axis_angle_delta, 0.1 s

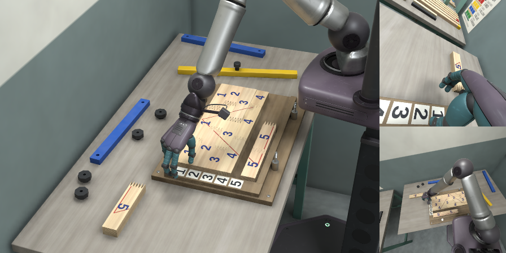R 364 446 63, -2 0 -100, 19 98 0, 61, tips 15 9 124, 24 85 126, 6 84 125, -10 40 66, -21 39 60. Base. Camera -317 1562 1148, 41 -70 -59, -87 -49 -2

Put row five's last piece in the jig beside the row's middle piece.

position: 2.4 4.8 0.0; rotation: 0.00 -0.04 -1.00 19.8; gripper: 6.0; thumb: 0.0 0.0 0.0; index: 0.0 0.0 0.0; middle: 0.0 0.1 0.0; ring: 0.0 0.0 0.0; little: 0.1 0.0 0.0
